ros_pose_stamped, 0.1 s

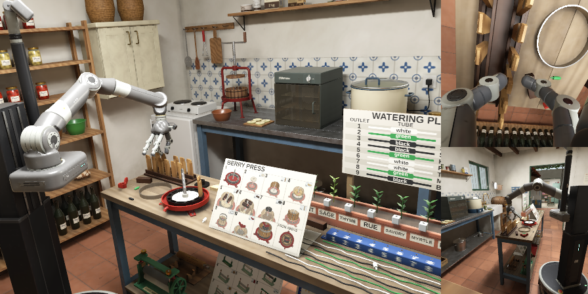R 379 579 174, 0 -12 -99, -39 -92 11, 21, tips 0 -24 176, 30 124 158, 0 21 178, -30 124 157. Base. Camera 1025 -1343 799, -16 94 -30, 99 14 -8
pose: {position: {x: 0.3793, y: 0.5792, z: 0.1737}, orientation: {x: 0.978, y: -0.198, z: 0.011, w: 0.057}}
gripper: {position: 0.0214}
thumb: {thumb_x: 0.0000, thumb_y: -0.0236, thumb_z: 0.1761}
index: {index_x: 0.0303, index_y: 0.1237, index_z: 0.1580}
middle: {middle_x: 0.0000, middle_y: 0.0211, middle_z: 0.1777}
ring: {ring_x: -0.0303, ring_y: 0.1244, ring_z: 0.1569}
base: {forward: 0.0000, left: 0.0000, turn_left: 0.000}

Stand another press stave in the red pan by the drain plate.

pose: {position: {x: 0.3507, y: 0.5984, z: 0.1724}, orientation: {x: 0.961, y: -0.269, z: -0.011, w: 0.059}}
gripper: {position: 0.0219}
thumb: {thumb_x: 0.0000, thumb_y: -0.0235, thumb_z: 0.1761}
index: {index_x: 0.0303, index_y: 0.1249, index_z: 0.1571}
middle: {middle_x: 0.0000, middle_y: 0.0212, middle_z: 0.1777}
ring: {ring_x: -0.0303, ring_y: 0.1243, ring_z: 0.1570}
base: {forward: 0.0001, left: 0.0000, turn_left: 0.000}
